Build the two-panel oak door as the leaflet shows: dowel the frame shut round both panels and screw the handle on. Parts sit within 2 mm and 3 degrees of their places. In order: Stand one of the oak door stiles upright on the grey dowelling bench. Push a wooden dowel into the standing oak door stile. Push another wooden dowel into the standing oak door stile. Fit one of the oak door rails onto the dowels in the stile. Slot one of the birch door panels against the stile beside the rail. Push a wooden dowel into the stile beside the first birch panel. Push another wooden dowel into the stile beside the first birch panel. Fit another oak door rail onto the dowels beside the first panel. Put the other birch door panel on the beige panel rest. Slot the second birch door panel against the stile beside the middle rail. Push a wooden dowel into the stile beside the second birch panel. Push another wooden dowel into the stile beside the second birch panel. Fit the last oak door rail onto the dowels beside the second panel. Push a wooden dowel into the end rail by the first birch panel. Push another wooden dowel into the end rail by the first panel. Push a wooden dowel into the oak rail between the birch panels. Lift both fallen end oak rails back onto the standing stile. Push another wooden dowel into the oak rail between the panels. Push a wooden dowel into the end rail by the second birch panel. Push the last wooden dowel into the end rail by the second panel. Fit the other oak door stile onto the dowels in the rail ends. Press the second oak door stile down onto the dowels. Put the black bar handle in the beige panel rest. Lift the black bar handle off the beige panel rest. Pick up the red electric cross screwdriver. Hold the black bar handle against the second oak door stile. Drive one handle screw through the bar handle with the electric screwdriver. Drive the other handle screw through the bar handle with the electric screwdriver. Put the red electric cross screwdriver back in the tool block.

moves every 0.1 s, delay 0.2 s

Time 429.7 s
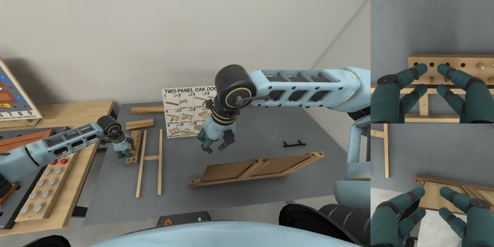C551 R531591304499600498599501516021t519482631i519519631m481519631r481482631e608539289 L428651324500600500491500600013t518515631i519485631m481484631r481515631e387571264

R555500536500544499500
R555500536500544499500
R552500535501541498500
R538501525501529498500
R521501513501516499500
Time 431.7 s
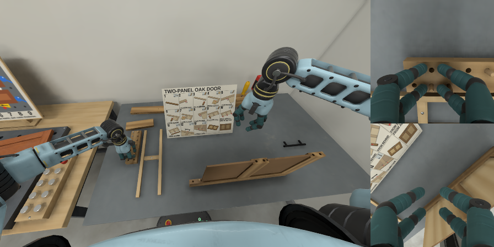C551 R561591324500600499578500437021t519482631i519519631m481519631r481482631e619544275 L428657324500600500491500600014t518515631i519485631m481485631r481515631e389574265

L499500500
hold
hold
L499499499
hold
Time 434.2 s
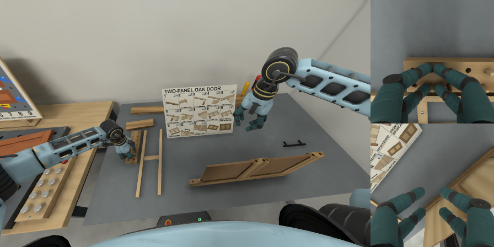C551 R561591324500600499578500437021t519482631i519519631m481519631r481482631e619544276 L428657324500600500491500600000t518508631i519492631m481490632r481511631e388574264

Lt500495497i500509495m500512495r500488495
hold
Li500508496
Li500507497r500490496
hold
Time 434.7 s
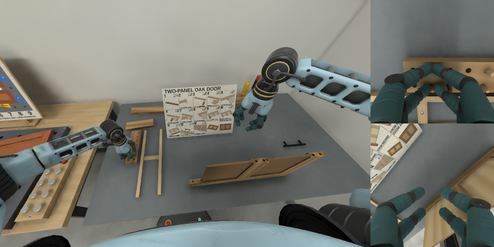C551 R561591324500600499578500437021t519482631i519519631m481519631r481482631e619544276 L428657324500600500491500600000t518506630i519494630m481491631r481510631e389574264

hold
hold
Lt500499500i500503499m500507498r500494498
Li500502499m500506498r500495498
Lt500500499i500502499
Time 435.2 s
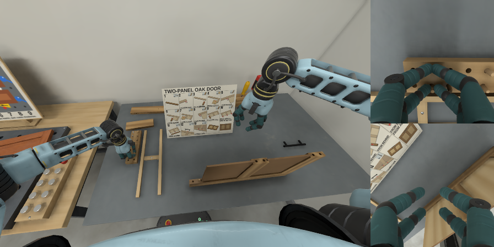C551 R561591324500600499578500437021t519482631i519519631m481519631r481482631e619544275 L428657324500600500491500600000t518506630i519494630m481491631r481510631e389574264

Lt500499499
hold
Li500503499
L500493499
L499485499
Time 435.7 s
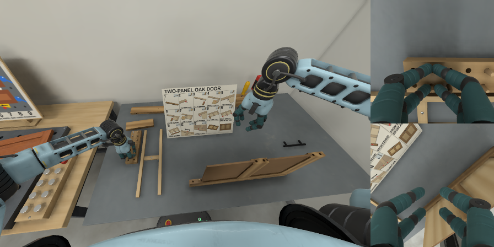C551 R561591324500600499578500437021t519482631i519519631m481519631r481482631e619544276 L428657324500600500491500600000t518507630i519493630m481491631r481511631e389574264

L499476499
L501472499
L518472492
L540476484
L558479477
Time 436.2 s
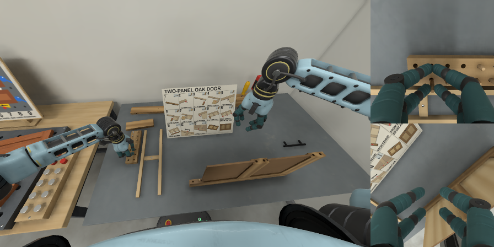C551 R561591324500600499578500437021t519482631i519519631m481519631r481482631e619544275 L428651324500600501491499600000t518507630i519494630m481491631r481511631e387571263

L566481474
L567481473
L567481473499499500500e524507527
L567481473e529507530
L567482472e534507532
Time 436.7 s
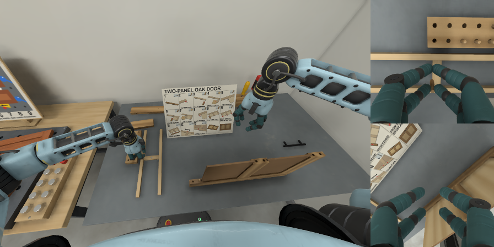C551 R561591324500600499578500437021t519482631i519519631m481519631r481482631e619544276 L452641315500600501491499600000t518507630i519494630m481491631r481511631e392573270

L567482472
L567482472
L567481473
L566481473
L566481473
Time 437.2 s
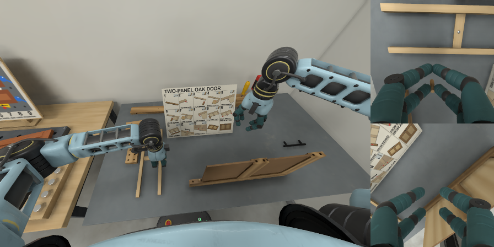C551 R561591324500600499578500437021t519482631i519519631m481519631r481482631e619543275 L478634304499600500490500599000t518507630i519494630m481491631r481511631e405575281

L565481473
L549486479
L527492487
hold
L500499498
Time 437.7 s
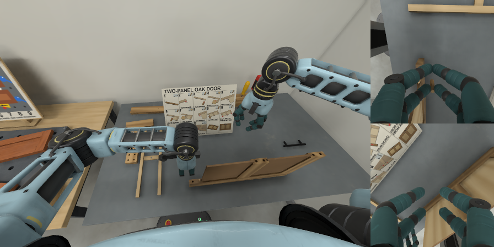C551 R561591324500600499578500437021t519482631i519519631m481519631r481482631e619543275 L505626294499600500490500599000t518507630i519494630m481491631r481511631e429577291

hold
R499499499
hold
L499504496
L498515489502500500500
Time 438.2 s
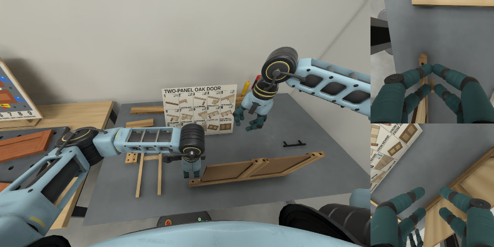C551 R561591324500600499578500437021t519482631i519519631m481519631r481482631e619543275 L507625293500600500490500599000t518507630i519494630m481491631r481511631e431578291

L497526483503500499500
L497532481
L497533483502500498500
L498531488
L498526492501500499500
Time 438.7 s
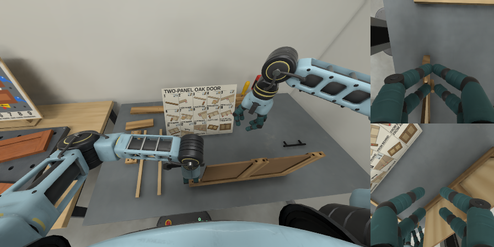C551 R561591324500600499578500437021t519482631i519519631m481519631r481482631e619543276 L507632289500600502490498599000t518507630i519494630m481491631r481511631e430581290

L499516496
hold
hold
hold
L499500499
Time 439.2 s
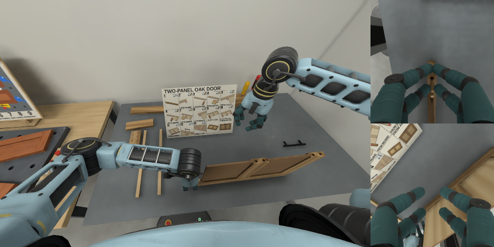C551 R561591324500600499578500437021t519482631i519519631m481519631r481482631e619543276 L506642286501600504490497599000t518507630i519494630m481491631r481511631e429585287

L498502499
L498506499
L499508499
L499507499
hold
hold
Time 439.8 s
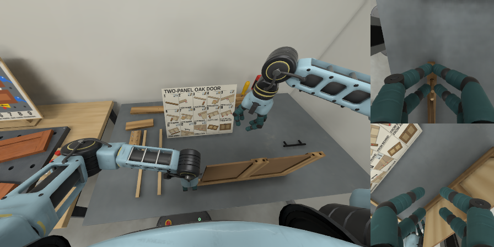C551 R561591324500600499578500437021t519482631i519519631m481519631r481482631e619543276 L506644286502600504490497599000t518507630i519494630m481491631r481511631e429585287

hold
Li500502499m500506498r500495498
Lt500508502i500492502m500495501r500505501
Lt500526503i500473503m500476502r500523502
Lt500535502i500461501m500464500r500535500
Lt500532499i500466499m500467499r500532499
hold
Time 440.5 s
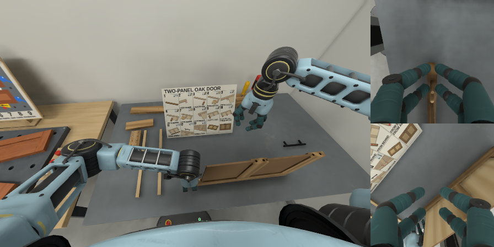C551 R561591324500600499578500437021t519482631i519519631m481519631r481482631e619543276 L506645286502600504490497599014t518516632i519486632m481485632r481516632e429586287

hold
hold
hold
hold
L499498499
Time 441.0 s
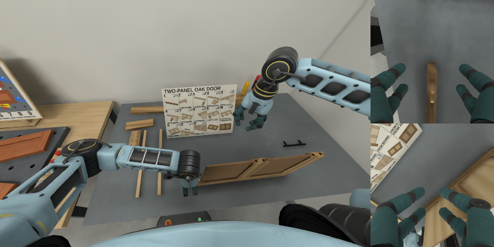C551 R561591324500600499578500437021t519482631i519519631m481519631r481482631e619543276 L506645286502600504490497599079t518548631i519452631m481452631r481548631e429586287

L499493499
L496487502
L479484517500499500500
L460485535
L445487548499498501500
L439487553499498501500
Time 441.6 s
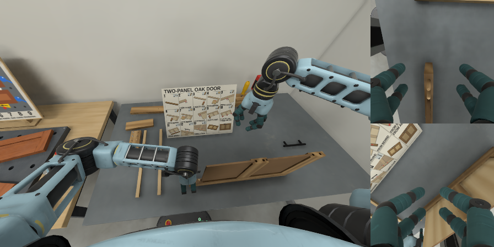C551 R561591324500600499578500437021t519482631i519519631m481519631r481482631e618543276 L503641289502600504489496599079t518548631i519452631m481452631r481548631e427584287

L438487553499498501500
L438487553500498501500
L438487553500498501500
L438487554500498501500
L438487554500498501500
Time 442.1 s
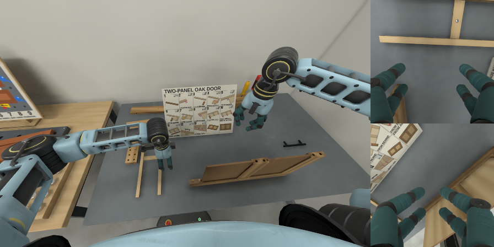C551 R561591324500600499578500437021t519482631i519519631m481519631r481482631e619543275 L478636311501600502487498599079t518548631i519452631m481452631r481548631e408575283

L438487554500498501500
L438487553500498501500
L438487553500498501500
L439487553500498501500
L442488550500498501500
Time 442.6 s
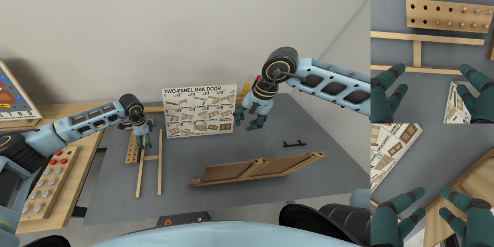C551 R561591324500600499578500437021t519482631i519519631m481519631r481482631e619543275 L450630337500600500484500599079t518548631i519452631m481452631r481548631e399568279

L459491535500498501500
L478495518
hold
hold
hold
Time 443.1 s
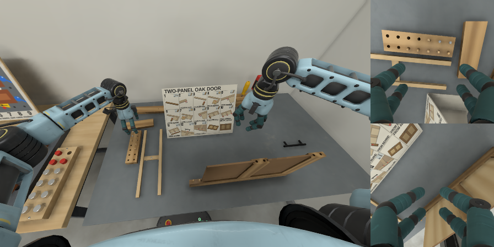C551 R561591324500600499578500437021t519482631i519519631m481519631r481482631e619543275 L434627351500600499482501598079t518548631i519452631m481452631r481548631e401565281

hold
B503500500
B512502500
B525504500
B536506499
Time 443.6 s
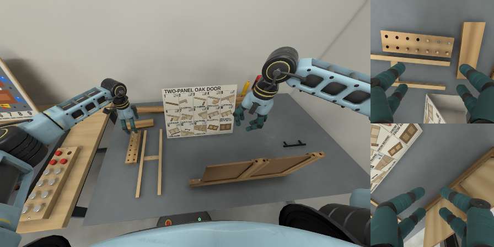C551 R561591324500600500578500437021t519482631i519519631m481519631r481482631e619544276 L434626351499600500482500598079t518548631i519452631m481452631r481548631e401565282

B543506499
B545507500
B542506500
B534505500
B523503500
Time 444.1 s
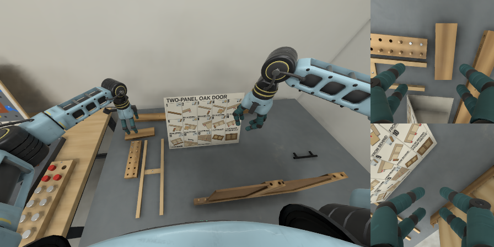C551 R561592324500600499578499437021t519482631i519519631m481519631r481482631e620543272 L434627351499600499482500598079t518548631i519452631m481452631r481548631e402565279

hold
hold
hold
L500515498 B501500500
L498534501
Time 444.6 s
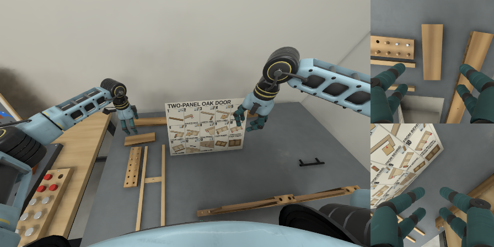C551 R561591324500600500578500437021t519482631i519519631m481519631r481482631e619544275 L434626351499600500482500598079t518548631i519452631m481452631r481548631e401565282

L498548501
L498547499
L499532496
hold
hold
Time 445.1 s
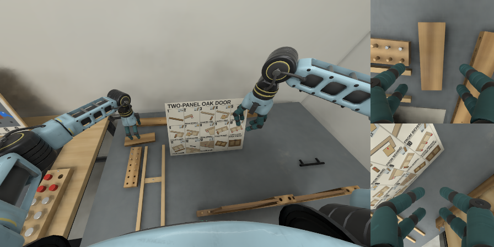C551 R561591324500600499578499437021t519482631i519519631m481519631r481482631e619543275 L434642350499600499482501598080t518548631i519452631m481452631r481548631e404571281

hold
hold
hold
L500520499500499499500
L501540500
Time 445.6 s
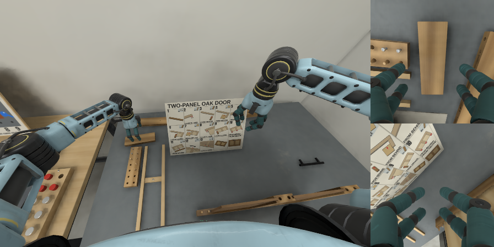C551 R561591324500600499578500437021t519482631i519519631m481519631r481482631e619543275 L434644350499600500482500598080t518548631i519452631m481452631r481548631e404572282

L501552500
L501548501
L501532500
L501516499
hold
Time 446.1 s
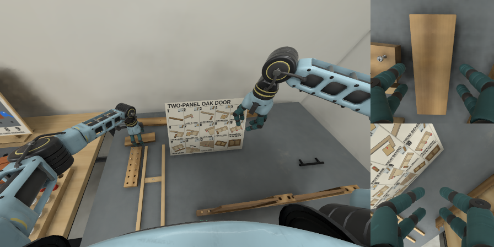C551 R561591324500600499578500437021t519482631i519519631m481519631r481482631e619543275 L434660351500600499481501598080t518548631i519452631m481452631r481548631e410578283

hold
hold
hold
hold
Li500498500
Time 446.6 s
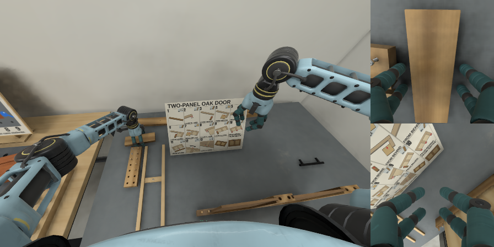C551 R561591324500600499578500437021t519482631i519519631m481519631r481482631e619543275 L434662351500600500481500598079t518548631i519453631m481452631r481548631e411579283

hold
hold
Lt500496500i500504500m500504500r500495500
hold
Lt500496500i500505500m500504500r500495500
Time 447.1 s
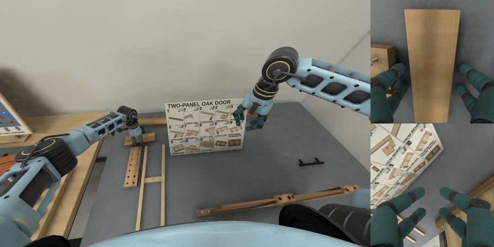C551 R561591324500600499578500437021t519482631i519519631m481519631r481482631e619543275 L434662351500600500481500598079t518548631i519452631m481452631r481548631e411579283

Lt500495500i500505500m500504500r500495500
Li500505500m500504500r500495500
Lt500495500i500505500m500504500r500495500
Lt500495500i500505500m500504500r500495500
Lt500495500i500505500m500504500r500495500
